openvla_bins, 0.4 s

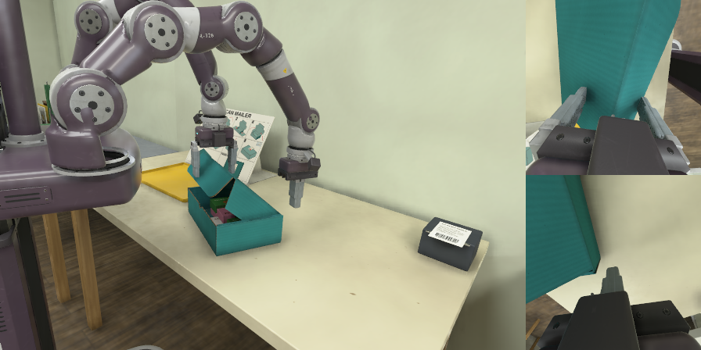R 87 73 863, -6 95 30, 89 -9 45, 0. L -137 -14 899, -6 95 32, -88 10 -46, 94. Base. Camera 451, 5 -95 -32

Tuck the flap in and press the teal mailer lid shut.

94 138 184 128 128 128 0 129 131 130 129 129 126 255 128 128 128
